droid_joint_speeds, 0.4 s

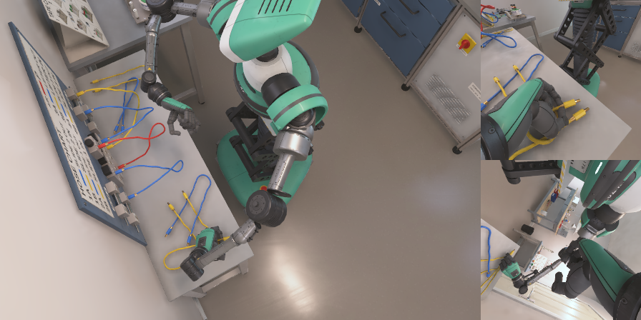R joints 81 55 -83 119 -29 45 24, 368 43 1063, 36 89 -29, -93 37 -1, 14, tips 17 27 107, 18 68 108, 6 44 74, -10 40 66, -21 39 59. L joints 86 45 -121 49 -41 94 76, 409 368 800, -45 15 -88, 29 96 1, 0, tips 19 -36 105, 19 -52 107, 7 -45 63, -10 -42 56, -22 -42 51. Torso joints 267. Base. Camera 427 619 2209, -15 -33 -93, -88 47 -2

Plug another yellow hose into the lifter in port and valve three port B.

[0.21, -0.42, -0.01, -0.20, -0.07, -0.16, 0.30, 0.85, 0.000, 0.000, 0.000, 0.000, 0.000, 0.000, 0.000, 0.000, 0.000, 0.000, 0.000, 0.000, 0.000, 0.000, 0.000, 0.59, 0.10, -0.09, 0.66, -0.49, 0.15, 0.24, 1.00, 0.000, 0.000, 0.000, 0.000, 0.000, 0.000, 0.000, 0.000, 0.000, 0.000, 0.000, 0.000, 0.000, 0.000, 0.000, 0.000, -0.001, -0.001, 0.000]
